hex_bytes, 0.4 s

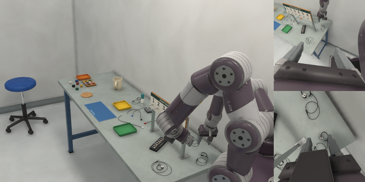R 418 934 1386, -6 95 30, 100 5 5, 50. L 185 608 941, 31 65 69, 78 25 -58, 94. Base. Camera 1024, 1 41 91, 100 -3 0

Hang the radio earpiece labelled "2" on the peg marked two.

7E48058A67F581F6DE77C800800800800800800000800800800
